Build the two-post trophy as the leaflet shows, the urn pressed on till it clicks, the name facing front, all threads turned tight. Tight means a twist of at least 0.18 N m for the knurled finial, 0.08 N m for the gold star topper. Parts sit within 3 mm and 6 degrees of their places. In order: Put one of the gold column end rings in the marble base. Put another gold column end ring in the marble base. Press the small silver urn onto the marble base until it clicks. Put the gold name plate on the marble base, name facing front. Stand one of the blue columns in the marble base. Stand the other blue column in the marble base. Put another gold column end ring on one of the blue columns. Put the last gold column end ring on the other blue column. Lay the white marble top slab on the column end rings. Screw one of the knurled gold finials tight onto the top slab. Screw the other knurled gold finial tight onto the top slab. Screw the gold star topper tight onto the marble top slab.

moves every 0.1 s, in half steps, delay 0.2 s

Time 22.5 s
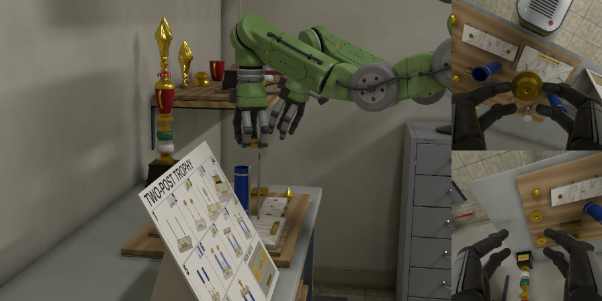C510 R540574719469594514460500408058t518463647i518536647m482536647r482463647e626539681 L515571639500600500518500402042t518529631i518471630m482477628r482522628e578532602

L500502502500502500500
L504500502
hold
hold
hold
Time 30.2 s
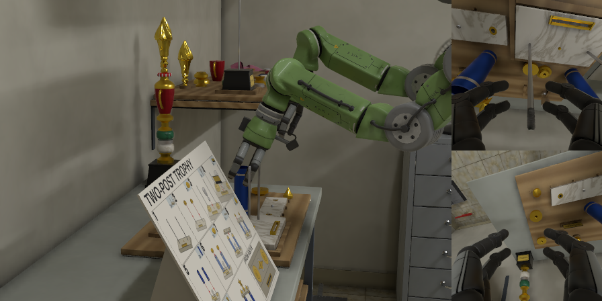C510 R539575720469594514460500408058t518463647i518536647m482536647r482463647e626539681 L506590641465594507483501401054t519535635i518465634m482465634r482535634e591549596

L468534479494524478500
L468542478492526478500
L470548476492526480500
L472550476492524482500
L476546480492520484500
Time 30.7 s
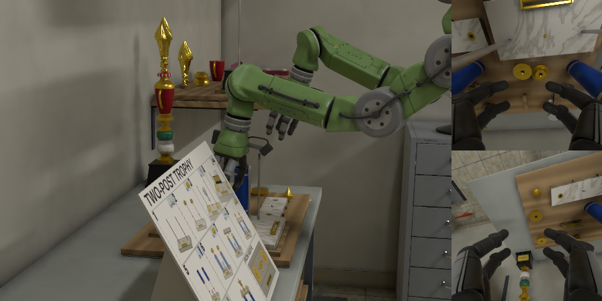C510 R539575720469594514460500408058t518463647i518536647m482536647r482463647e626539681 L497601636487599506460500408054t519535635i518465634m482465634r482535634e575542599

L480538482492516486500
L486530486494514490500
L490520490496510494500
L496510492
L500500496500502500500
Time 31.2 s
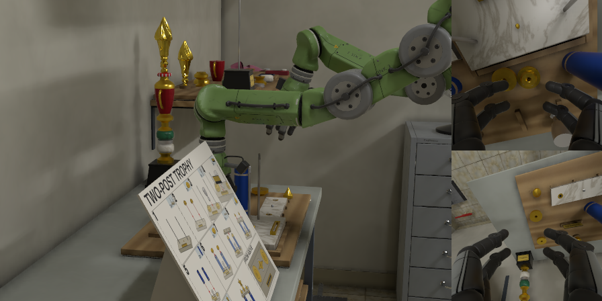C510 R538575720469594514460500408058t518463647i518536647m482536647r482463647e626539681 L492611632500600500447500415054t519535635i518465634m482465634r482535634e562534602

L502498498500500500500
hold
hold
L502498500
hold
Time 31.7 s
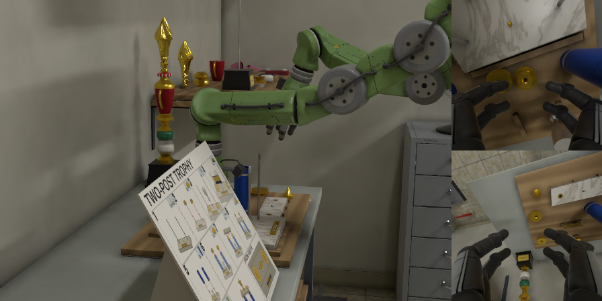C510 R539575720469594514460500408058t518463647i518536647m482536647r482463647e626539681 L491611631500600500447500415054t519535635i518465634m482465634r482535634e562534602

hold
L504518502
L504536504
L504540502
L504534498
L504532494
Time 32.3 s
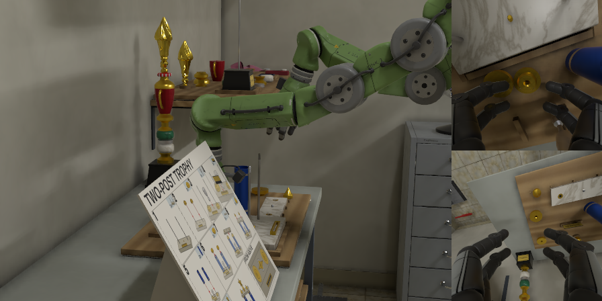C510 R539574720469594514460500408058t518463647i518536647m482536647r482463647e626539681 L491615633500600501447501415052t519535635i518468631m482465634r482535634e560532604

Li500496507
L504524492i500495509
Li500493510
Li500492511
Lt499497497i500500506m500503496r500497496
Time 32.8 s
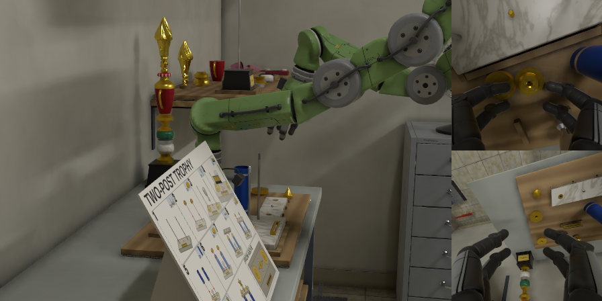C510 R539574720469594514460500408058t518463647i518536647m482536647r482463647e625539681 L492616633501600502447502415051t519535635i518469628m482465634r482535634e558531604

Lt499493496i500504503m500508496r500492496
Lm500506497r500495497
Li500504503r500496499
Li500502505m500505500r500495500
Lt500497500i500501506
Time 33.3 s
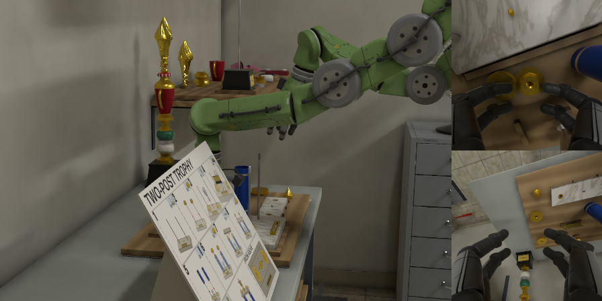C510 R539575720469594514460500408058t518463647i518536647m482536647r482463647e625539681 L491617633501600501447502415039t518529631i518474625m482472631r482529631e558531604

Lt500498500i500496506m500501500r500499500
Lt500496499i500499504m500503498r500497498
Lt500495498i500501504m500505497r500495497
Lm500506498
Lt500496499i500502504r500496499
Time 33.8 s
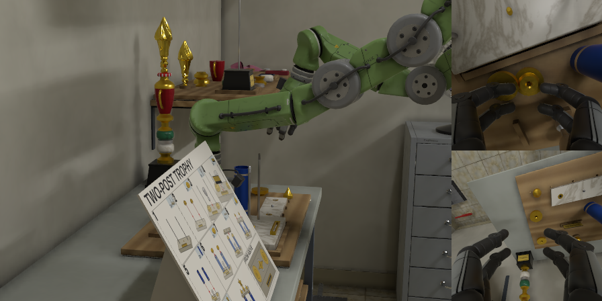C510 R539574720469594514460500408058t518463647i518536647m482536647r482463647e625539681 L491617633501600501447501415032t518525630i518477624m482476629r482524629e558531604

Lt500500501i500499506m500497502r500503502
Li500498507
Li500498508
Li500498509
Lt501500500i500497509
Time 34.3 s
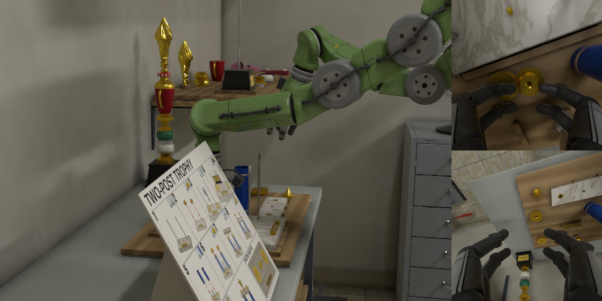C510 R539574720469594514460500408058t518463647i518536647m482536647r482463647e625539681 L491617633501600501447501415031t518525631i518478625m482476630r482524630e558531604

Li500496510
hold
Li500495510
hold
Lt500499499i500493510
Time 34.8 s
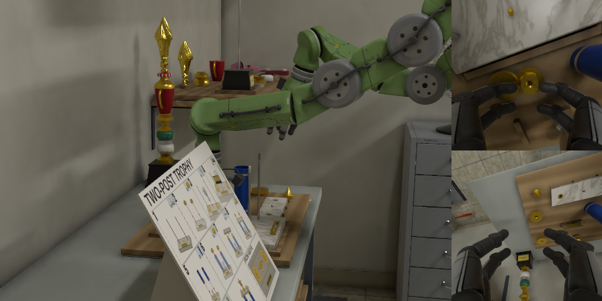C510 R539574720469594514460500408058t518463647i518536647m482536647r482463647e625539681 L491616633501600501447501415031t519525631i518479627m482476630r482524630e558531604

Li500492510
Li500491511
Li500490511
Li500489511
hold
L498502498500500500500i500488510
hold
Li500488508
hold
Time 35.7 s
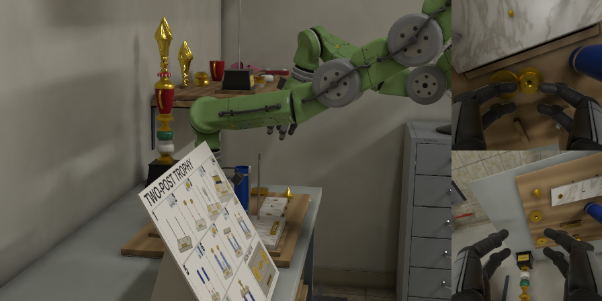C510 R539574720469594514460500408058t518463647i518536647m482536647r482463647e625539681 L491615633502600501447502415033t519524630i518476633m482476630r482524630e557530604

Li500491505
Li500492504
L502500500500500500500
hold
Li500494502
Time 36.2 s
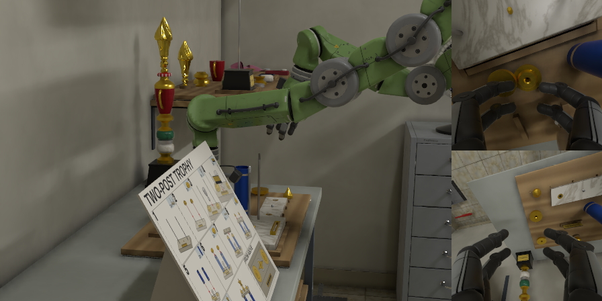C510 R539574720469594514460500408058t518463647i518536647m482536647r482463647e625539681 L490615633501600502447502415034t519524630i518474633m482476630r482524630e557530604

Li500498500
Li500500499
L502498498500500500500
Li500501499
Li500503498
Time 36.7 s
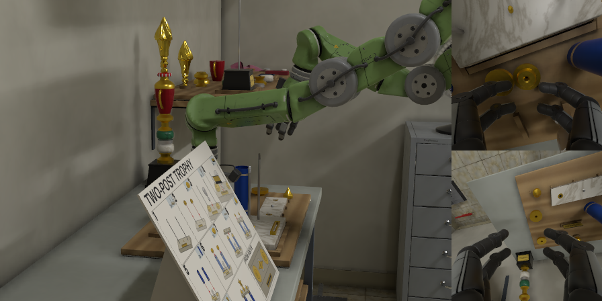C510 R539574720469594514460500408058t518463647i518536647m482536647r482463647e626539681 L490614634502600502447503415039t519524630i518470634m482476630r482524630e557530604

Li500505497
hold
Lt500502500i500501498m500497500r500503500
Lt500508501i500494500m500492501r500508501
Lt500510503i500491503m500490504r500510504
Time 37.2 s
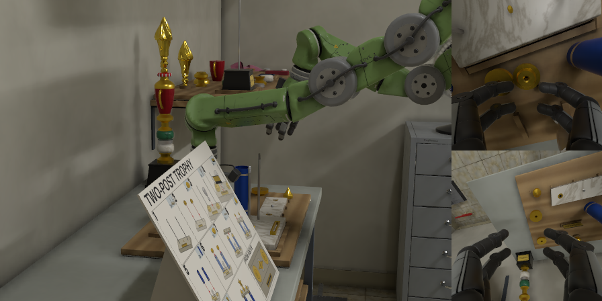C510 R539574720469594514460500408058t518463647i518536647m482536647r482463647e626539681 L490614633502600502447503415034t519525630i518474631m482475631r482525630e557530604

Lt500508503
Li500495503m500495503r500505503
hold
hold
hold
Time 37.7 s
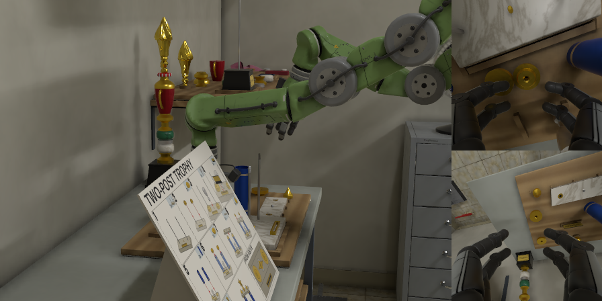C510 R539574720469594514460500408058t518463647i518536647m482536647r482463647e626539681 L490614633502600502447503415054t519535633i518465635m482465635r482535634e557530604

L512502494496500504500
L520508490t500500501
L524506490496502504500
L522504490496502504500
L514504492
hold
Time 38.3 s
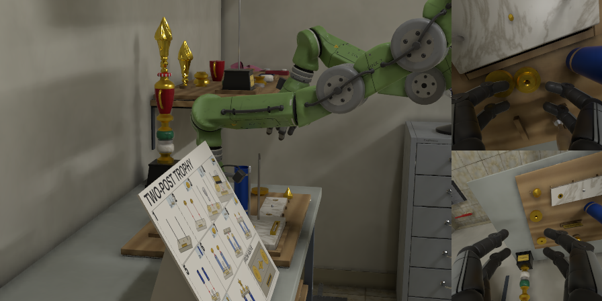C510 R539574720469594514460500408058t518463647i518536647m482536647r482463647e626539681 L493614632499600499446499416052t519535634i518466634m482465635r482535634e563535603

L504504498498500500500i500498502
hold
Li500497502
hold
Li500497502
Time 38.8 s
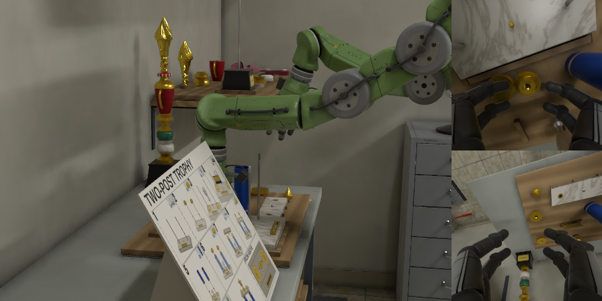C510 R539574720469594514460500408058t518463647i518536647m482536647r482463647e626539681 L493614632498600499446498416053t519535634i518466634m482466634r482535634e564536603

hold
L504508498i500496503m500499501
L500518498500500500500
L496528500502500498500
L496536498m500498500
L500538496i500494505m500499499
L504536494i500493507
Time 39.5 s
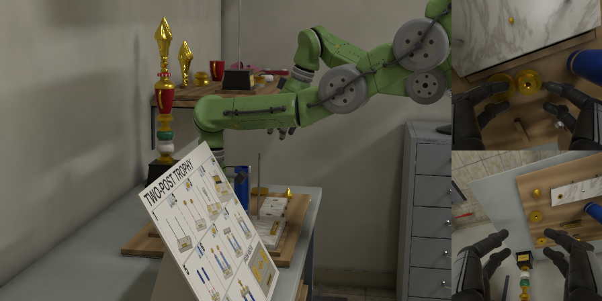C510 R539574720469594514460500408058t518463647i518536647m482536647r482463647e625539681 L492615633500600501446501416051t519535634i518468630m482465635r482535634e560532603

L506534492i500491510m500501500
Li500489511
Li500488512
Lt500498498i500498506m500503496r500497496
Lt500494496i500504503m500509496r500491496
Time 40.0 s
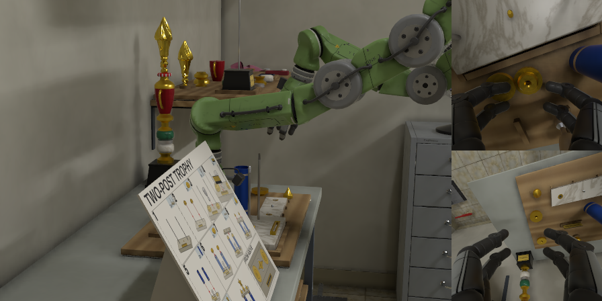C510 R539574720469594514460500408058t518463647i518536647m482536647r482463647e625539681 L491616633501600501446501416050t519535634i518469629m482465635r482535634e559531604

Li500504502m500510497r500493497
Lm500504499r500496499
Lm500504500r500496500
Lt500498500i500501506
Lt500496501
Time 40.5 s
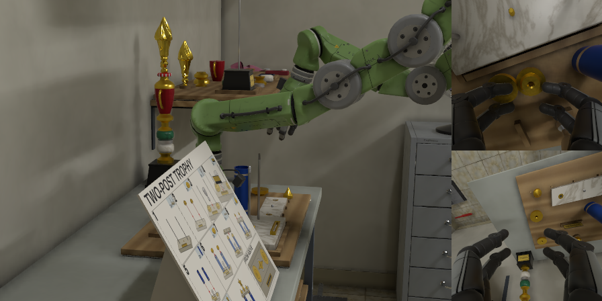C510 R539575720469594514460500408058t518463647i518536647m482536647r482463647e625539681 L492617633501600501447501415040t519529630i518473625m482473631r482528631e559532604

L506524488498502502500
Lt499500500i500501506
hold
hold
Lt500499499i500496506m500501499r500498499
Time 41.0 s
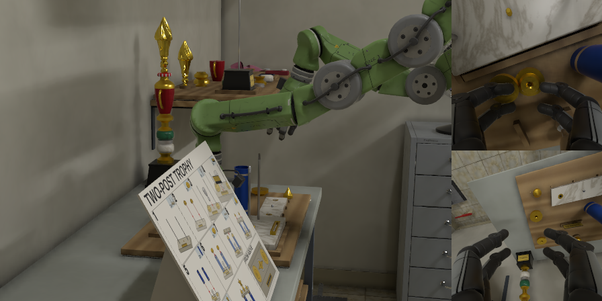C510 R539574720469594514460500408058t518463647i518536647m482536647r482463647e625539681 L491617633500600501446501416035t518527631i518476624m482476631r482525631e559532604

Lt500496499i500499505m500505498r500495498
Lt500495499i500501505m500507497r500493497
Lt500496499
Lt500500501m500496501r500504501
Li500500506
Lt501500501i500500507
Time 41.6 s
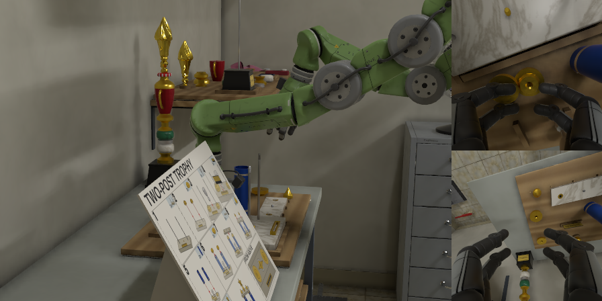C510 R539574720469594514460500408058t518463647i518536647m482536647r482463647e625539681 L491617633500600501446501416031t518524630i518478623m482481629r482519628e559532604

Li500499508r500502501
Li500498510
Lt500499500i500497510
Li500495511
L508522492
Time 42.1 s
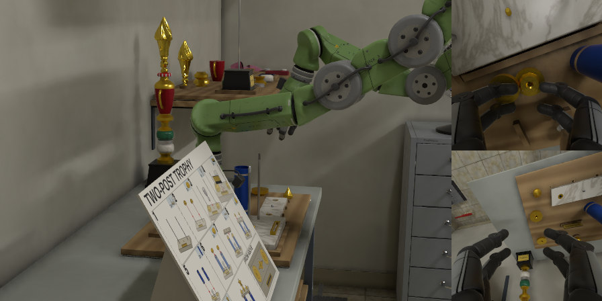C510 R539574720469594514460500408058t518463647i518536647m482536647r482463647e625539681 L491617633500600501446501416029t519525631i518480625m482476630r482524630e559532604

L508506492i500492511
L508488492t500498499i500490512
L510472496t500499499i500488511
L512456504498498502500i500488508
L514436510498496502500t500501500i500496500
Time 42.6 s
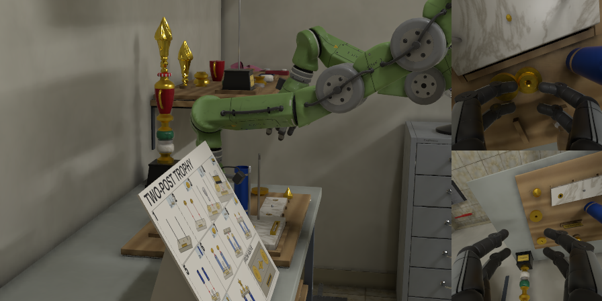C510 R538575720469594514460500408058t518463647i518536647m482536647r482463647e625539681 L492614632500600500446500416034t519524631i518474636m482476630r482524630e562534603

L516422514500494502500i500502496
L518412518500492500500i500504495
L520404522500492498500i500505494
L520398522500492498500
L524398516500490498500i500503497
